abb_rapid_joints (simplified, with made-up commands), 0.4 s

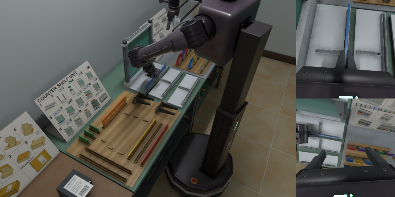R joints 114 43 -119 101 -69 9 119, 527 -212 357, 13 3 -99, 46 -89 4, 110. L joints 55 24 -104 70 -24 1 51, 475 -14 52, 12 -56 -82, -98 -21 0, 5. Torso joints 888. Base. Camera -410 1045 1137, 49 -54 -69, -74 -67 0
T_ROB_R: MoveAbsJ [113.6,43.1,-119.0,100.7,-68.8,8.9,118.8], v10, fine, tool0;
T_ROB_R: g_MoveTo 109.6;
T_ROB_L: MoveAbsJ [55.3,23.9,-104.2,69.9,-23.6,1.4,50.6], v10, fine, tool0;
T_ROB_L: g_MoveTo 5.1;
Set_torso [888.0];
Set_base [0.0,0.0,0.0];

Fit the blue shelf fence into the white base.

T_ROB_R: MoveAbsJ [113.6,43.1,-119.0,100.6,-68.8,8.9,118.7], v10, fine, tool0;
T_ROB_L: MoveAbsJ [54.9,22.9,-104.7,67.9,-22.9,2.4,50.4], v20, fine, tool0;
T_ROB_L: g_MoveTo 0.0;
Set_base [-0.1,0.2,0.0];
